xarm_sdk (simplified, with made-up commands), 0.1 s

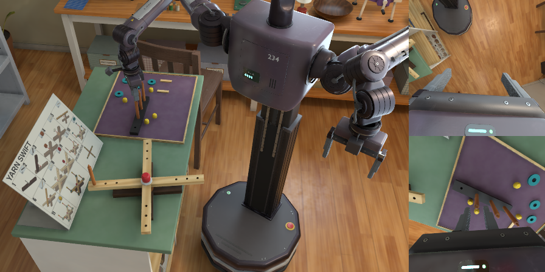R 180 -535 977, 0 0 -100, -54 -84 0, 28. L 330 360 1291, 0 0 -100, 0 100 0, 110. Base. Camera 1098 418 2084, -58 -38 -72, -56 83 1
right.set_servo_cartesian([179.6, -535.3, 977.0, -179.9, 0.2, -32.7])
right.set_gripper_position(214)
left.set_servo_cartesian([330.2, 359.5, 1291.1, -179.8, -0.1, 179.9])
left.set_gripper_position(850)
base.move(0.0, 0.0, 0.0)

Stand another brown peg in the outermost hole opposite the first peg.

right.set_servo_cartesian([179.9, -535.7, 958.4, -179.9, 0.1, -32.6])
left.set_servo_cartesian([330.4, 359.4, 1291.1, -179.8, -0.1, 179.9])
base.move(0.1, 0.1, 0.0)
